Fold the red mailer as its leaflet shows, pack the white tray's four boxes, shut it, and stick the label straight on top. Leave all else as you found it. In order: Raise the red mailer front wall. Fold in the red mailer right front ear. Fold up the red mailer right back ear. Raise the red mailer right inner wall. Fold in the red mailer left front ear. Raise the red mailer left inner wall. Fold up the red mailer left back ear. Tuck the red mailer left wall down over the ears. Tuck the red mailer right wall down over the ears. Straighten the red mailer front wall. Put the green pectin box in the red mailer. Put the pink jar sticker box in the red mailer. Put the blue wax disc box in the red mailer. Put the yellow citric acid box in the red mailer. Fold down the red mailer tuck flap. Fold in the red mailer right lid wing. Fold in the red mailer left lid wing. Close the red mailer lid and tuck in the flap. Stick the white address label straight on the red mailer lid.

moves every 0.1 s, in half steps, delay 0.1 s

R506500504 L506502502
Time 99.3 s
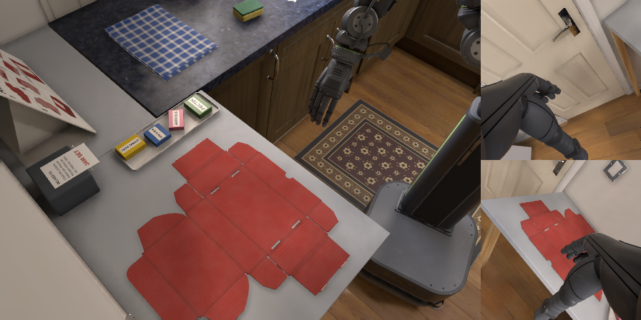C555 R557672407502600498450499413081t513490603i518589604m503590605r489590602l476588586e610577471 L620660304500600499550501587080t513510603i518411604m503410605r489410602l476412586e709615313

B501498499
B503492497
B505483494
R496502508 B508474490
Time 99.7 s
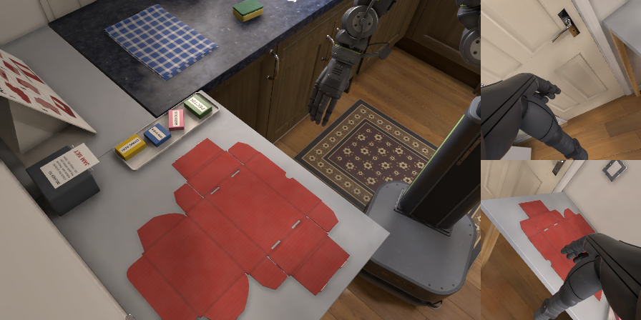C555 R554671409501600499449499414081t513490603i518589604m503590605r489590602l476588586e607577473 L616660305500600499550501586080t513510603i518411604m503410605r489410602l476412586e705615313

B510466487
B513459484
B515453482
R500500508 B516447480
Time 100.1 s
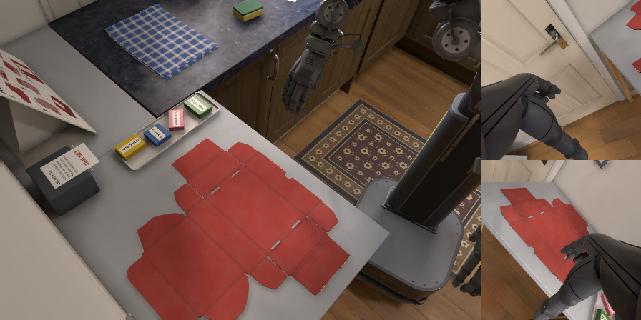C555 R539671417501600498446499416081t513490603i518589604m503590605r489590602l476588586e597577478 L597660311500600499554501584080t513510603i518411604m503410605r489410602l476412586e690615316

B517443478
B518439477
B518437476
B518436476
